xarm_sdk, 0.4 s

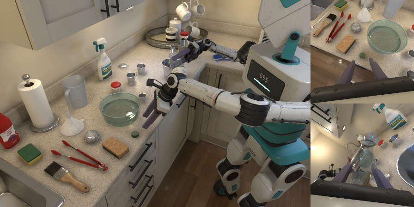R 359 -469 183, 93 34 -17, 1 -46 -89, 74. L 610 -123 107, 45 -23 -87, -26 -96 11, 56. Camera 783 640 807, -22 -76 -61, -96 28 -1
right.set_servo_cartesian([359.5, -469.0, 183.2, -100.5, -25.1, -65.6])
right.set_gripper_position(489)
left.set_servo_cartesian([610.4, -122.6, 106.6, 172.5, -29.2, -11.7])
left.set_gripper_position(373)

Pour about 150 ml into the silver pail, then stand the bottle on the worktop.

right.set_servo_cartesian([388.2, -471.9, 237.1, -105.8, -39.9, -55.9])
right.set_gripper_position(423)
left.set_servo_cartesian([610.3, -122.4, 106.7, 172.5, -29.2, -11.7])
